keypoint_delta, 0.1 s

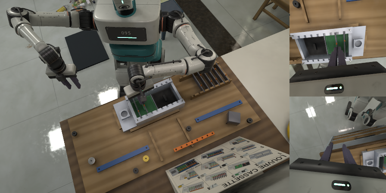R -437 855 498, 0 100 0, 100 0 3, 40. L -77 887 414, 1 100 1, -90 1 -44, 4. Base. Camera 1006, -6 89 44, 100 7 0

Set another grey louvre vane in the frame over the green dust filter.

R501500500 L497509499502500500495500495 B500500500
